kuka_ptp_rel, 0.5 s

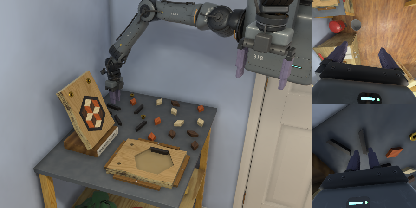R joints 29 93 -111 63 -9 29 -7, 61 -793 909, 0 0 -100, -100 -2 0, 28. L joints 147 -5 -139 65 -77 72 141, 530 72 1472, 0 0 -100, 0 100 0, 94. Torso joints 745. Base. Camera 1312 288 1839, -72 -48 -50, -56 83 2

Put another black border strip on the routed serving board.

R: PTP_REL {A1 -3.43, A2 -6.34, A3 -2.85, A4 -6.38, A5 7.17, A6 1.05, A7 5.97}
